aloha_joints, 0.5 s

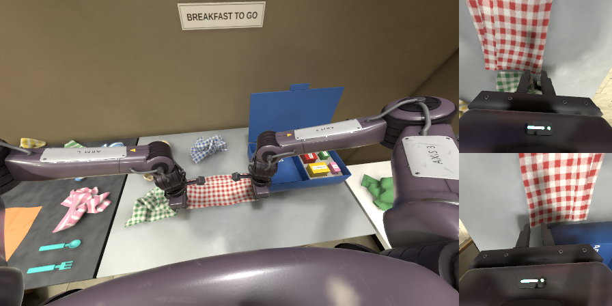R joints 91 41 -117 116 -65 -10 73, 375 -153 56, 0 1 -100, 100 -1 0, 22. L joints 89 38 -115 114 -66 -10 74, 379 136 55, 0 -1 -100, -100 0 0, 22. Torso joints 764. Base. Head -8 52. Camera 129 -10 668, 61 -9 -79, -14 -99 0
[1.561, 0.655, -2.011, 1.987, -1.154, -0.183, 1.293, 0.20, 1.586, 0.710, -2.043, 2.017, -1.137, -0.181, 1.274, 0.20, 0.764, 0.000, 0.000, 0.000, -0.139, 0.906]

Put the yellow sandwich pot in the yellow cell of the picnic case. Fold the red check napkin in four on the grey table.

[1.507, 0.632, -2.064, 1.966, -1.092, -0.246, 1.280, 0.20, 1.514, 0.700, -2.075, 1.994, -1.080, -0.248, 1.251, 0.20, 0.765, 0.000, 0.000, 0.000, -0.139, 0.905]
